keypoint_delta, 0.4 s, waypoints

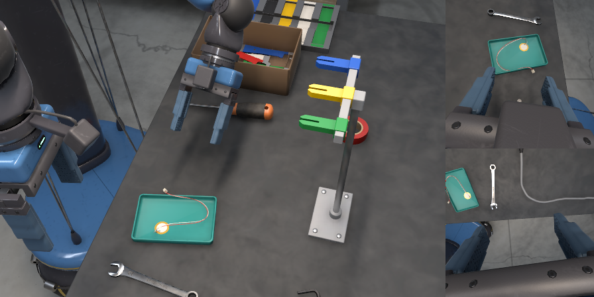R -231 559 372, 9 99 -12, -15 -10 -98, 94. L -86 769 666, -33 67 -67, -90 0 44, 70. Camera 903, -4 78 63, 100 5 0

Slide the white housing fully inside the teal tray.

R500500500 L433552481577506461514507521
